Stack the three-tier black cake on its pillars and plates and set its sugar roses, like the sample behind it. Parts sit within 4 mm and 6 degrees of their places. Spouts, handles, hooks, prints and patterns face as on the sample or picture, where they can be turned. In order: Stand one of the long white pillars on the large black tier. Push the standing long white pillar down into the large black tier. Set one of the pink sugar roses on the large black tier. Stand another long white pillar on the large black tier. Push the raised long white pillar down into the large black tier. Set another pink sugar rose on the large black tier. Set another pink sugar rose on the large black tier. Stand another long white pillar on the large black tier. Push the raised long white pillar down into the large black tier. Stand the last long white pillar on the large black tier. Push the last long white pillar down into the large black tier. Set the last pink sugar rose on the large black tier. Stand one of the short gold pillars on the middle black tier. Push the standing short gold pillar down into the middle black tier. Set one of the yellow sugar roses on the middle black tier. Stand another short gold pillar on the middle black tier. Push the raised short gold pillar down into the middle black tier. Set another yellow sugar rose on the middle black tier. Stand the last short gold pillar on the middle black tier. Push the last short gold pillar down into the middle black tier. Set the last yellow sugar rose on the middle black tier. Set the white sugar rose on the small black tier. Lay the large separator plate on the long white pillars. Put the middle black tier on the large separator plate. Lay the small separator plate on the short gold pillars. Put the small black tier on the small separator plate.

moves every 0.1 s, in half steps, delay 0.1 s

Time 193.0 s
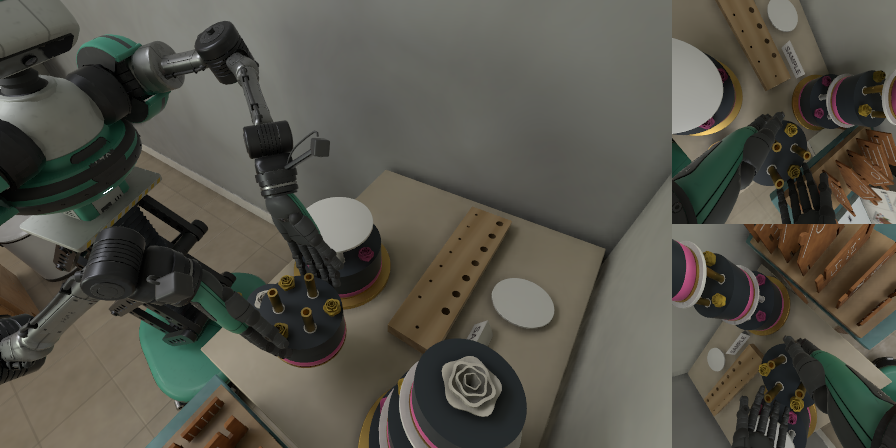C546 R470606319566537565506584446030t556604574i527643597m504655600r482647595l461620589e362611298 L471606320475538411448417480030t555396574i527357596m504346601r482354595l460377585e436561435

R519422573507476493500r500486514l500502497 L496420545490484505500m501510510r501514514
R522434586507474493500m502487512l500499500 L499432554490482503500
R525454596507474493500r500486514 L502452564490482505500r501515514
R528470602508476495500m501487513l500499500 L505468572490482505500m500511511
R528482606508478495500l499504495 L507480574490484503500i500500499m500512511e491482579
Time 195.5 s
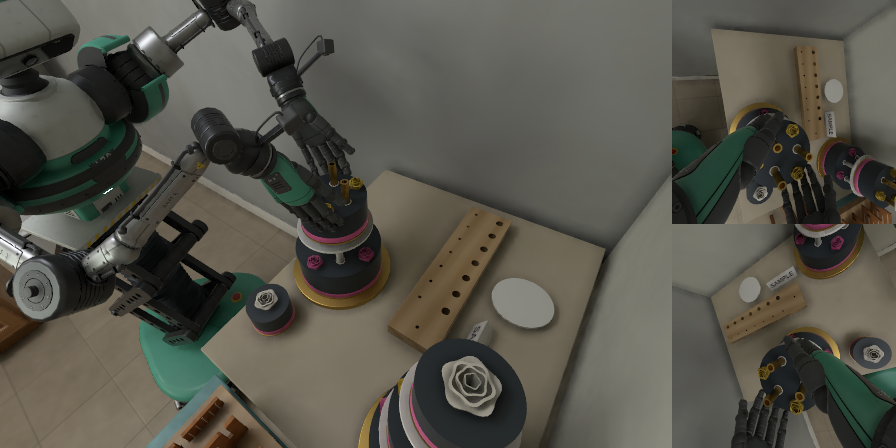C546 R484597372537538585527583451030t556604574i527643596m505654601r481646596l460620588e388598318 L484596376509538408459417461029t555396574i527357596m506346601r482355597l460377585e428547484

Rr502483516 Lm498512512
Rr502483516
Rm499487513r502482517 Lm497513513
R496498522r502483516 L490496479r503517516
R494508523 L488504479r503518516
R496514522 L488512479r504518516
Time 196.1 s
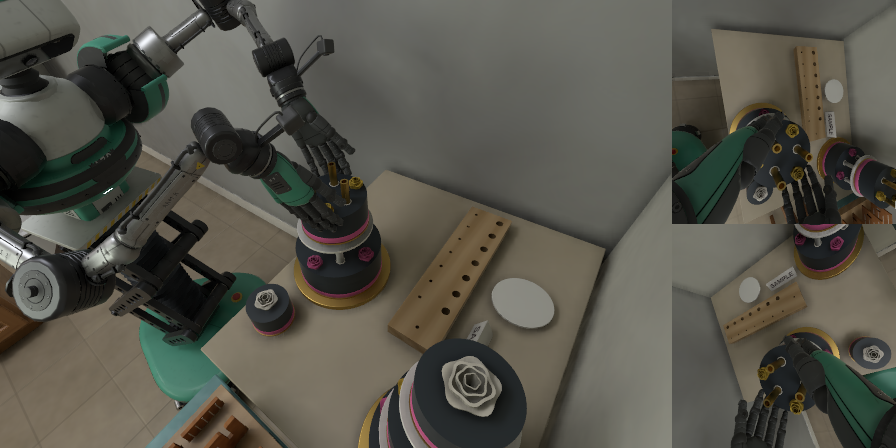C546 R484597372537538585526583451030t556604574i527643596m505654601r482646596l460620588e388598318 L484597376509539408459417461030t555396574i527357597m505346601r482354596l460377585e428547484

R498514522m498487513r502482516 L492510481m497514513
R498508524512496497500 L492506481r504518516
Rr501482516 Lm495513512
Rr500482516 Lr502517515
Rm495488511 Lm493512511
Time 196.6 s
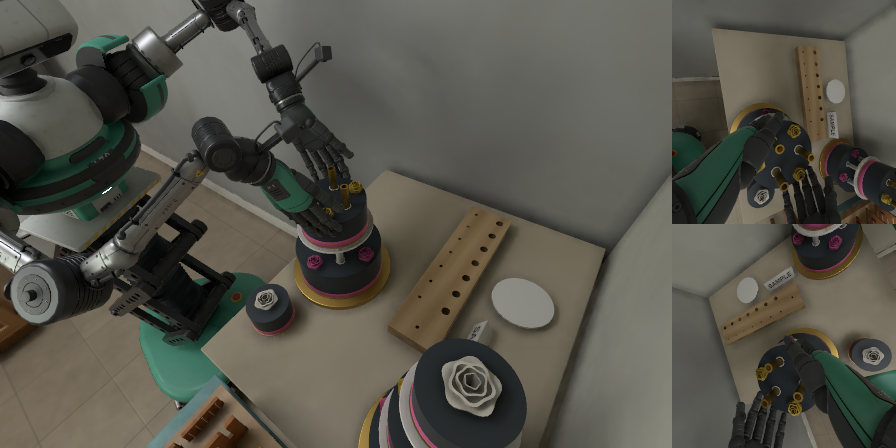C546 R483600372538539584527582450029t556604574i527643596m507653603r484645597l460621588e387600317 L483599376510539409459418460029t555396574i527357597m507348603r484356598l460377585e429548484

Lr501516514
Rm494489510 Lm493511511
Rr499483515 Lm492511510
hold
Rm494490510 Lm492511510r501515514
Lm492510510
Rm494490509 L494502480
R500502518m494490509 L495504488m492510510
R497504508m493490509 L496506498
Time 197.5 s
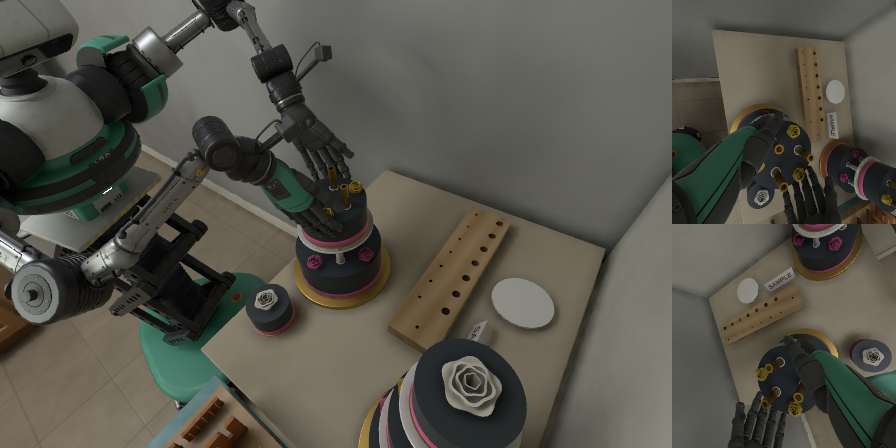C546 R483600372538539584527582449029t556604574i527643596m506653603r483645598l460621588e387600317 L483599376510540409458418460029t555396574i527357597m505347603r482356598l460377585e429548483

R496506498 L497508506m492510509r502514513
R493506495m493492507r500485513 L497508510m492510508r502514512
R493506491r499487511 L497506512m494506504r501512510
R493506489m497495504r499490508 L499504516m496503502r500509507
R495500486m498496504r498493505 L499500516m497500499r499505504
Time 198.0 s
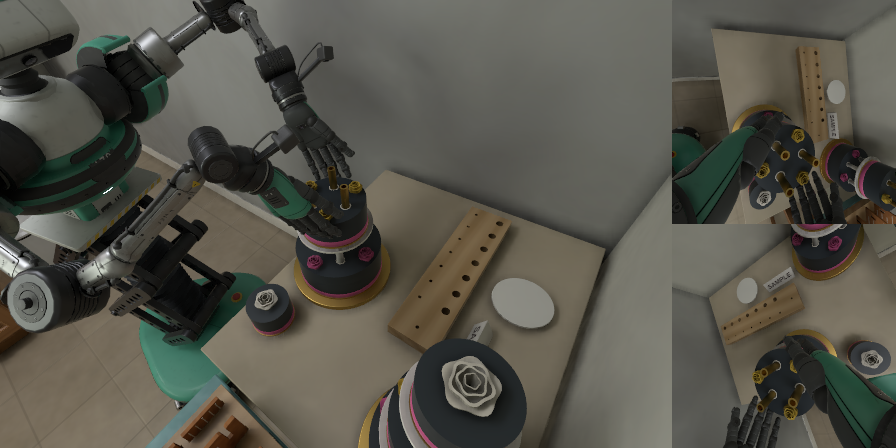C546 R482601368537537585528583452026t556604574i527643596m501646609r484637606l460621588e385602315 L483600380509537408458417463025t555396574i527357597m500355610r484365607l460377585e428550488

R495492486m499500500r498496503 L499494516m502497497r499502502
R495472486m503507494r498501499 L499472514m506493494r498499499
R497450488m505509492r499506495 L499450512m507492493r499492493e489490511
R497442492m505508492r500511490 L501440508r499490491e489482507
R497448494 L501448506r500491492
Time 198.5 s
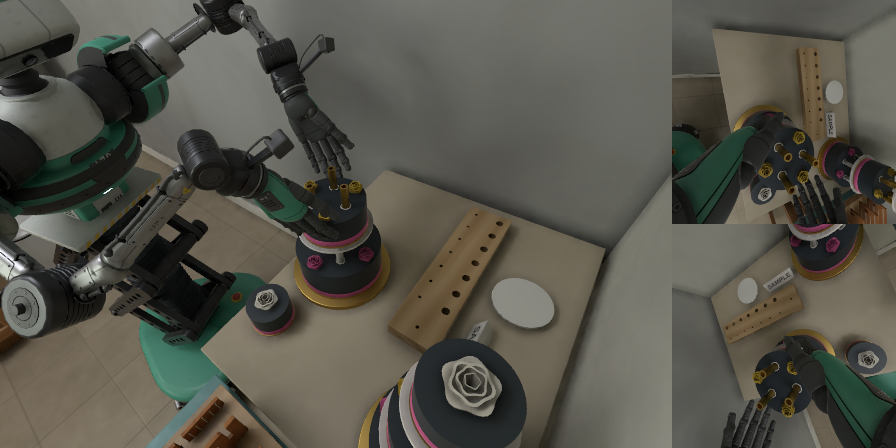C546 R481596365537534587528585455027t556604574i527643596m502649607r482633608l460621588e385600314 L483595383508534406459415466028t555396574i527357597m502349605r483367609l460377585e425551492

R498468496r501508492l500499500 L500468504r500493493
R500486498 L500488502r500496495
hold
Rl499504495
hold
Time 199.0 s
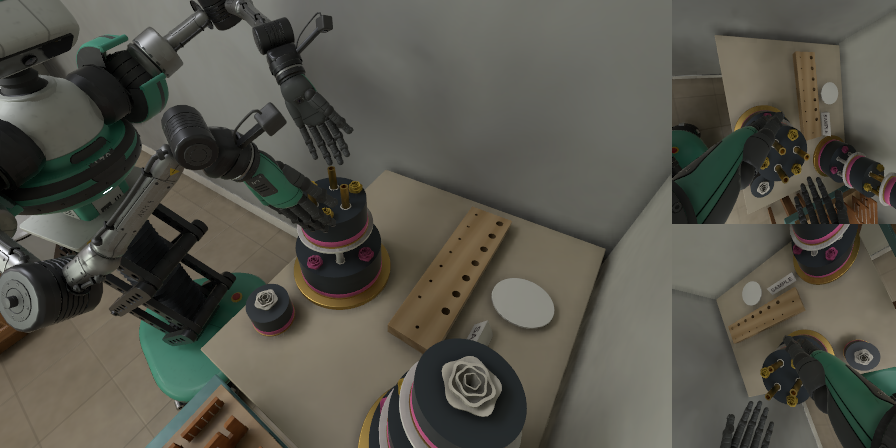C546 R481589364537533587528585456029t556604574i527643596m504653602r482645597l461618591e386597314 L483588384508534406459415466029t555396574i527357597m504347602r483356598l460377585e424549493

hold
R516494495 L506508518504502498500
R533486487 L515520537510508495500
R550476481 L525532558515514493500
R558472479 L533540569519518490500
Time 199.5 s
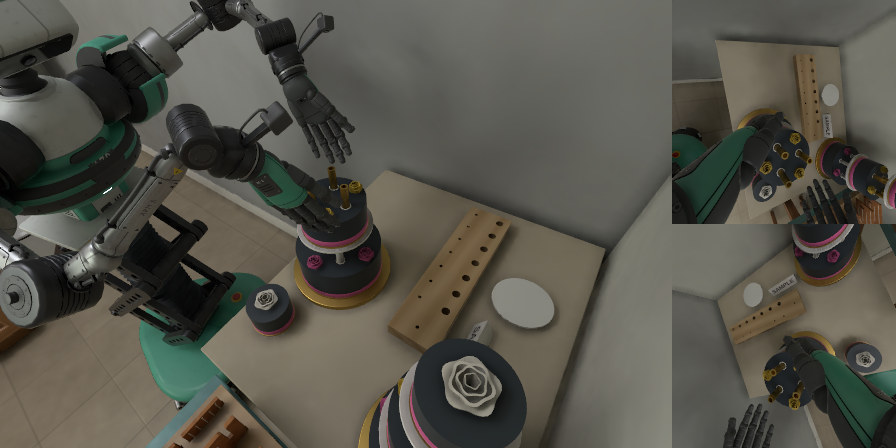C546 R484588363536533587528585456029t556604574i527643596m504653602r482645597l460620589e388594315 L485590388506536407457417465029t555396574i527357597m504347602r483355598l460377585e424551494

R551474483 L533542573523522488500e492516519
R535482487 L531540571525522486500
R517490492 L528536568527522485500
L530538567527522485500
L533538569525522486500
